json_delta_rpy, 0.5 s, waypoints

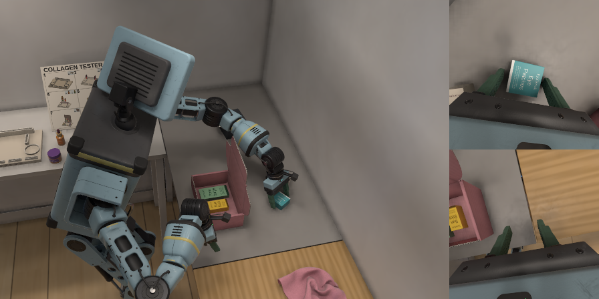R 405 -208 122, 33 8 -94, 26 -97 1, 53. L 665 89 18, 25 -21 -94, -66 -75 0, 80. Base. Camera 411 -1135 1464, 1 72 -69, 100 4 5

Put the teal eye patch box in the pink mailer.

{"right": {"position": {"x": 0.0, "y": -0.1, "z": -0.2}}, "left": {"position": {"x": -0.2, "y": -0.3, "z": 0.6}, "grip": 0.43}, "base": {"forward": 0.1, "left": 0.2, "turn_left": 0.0}}
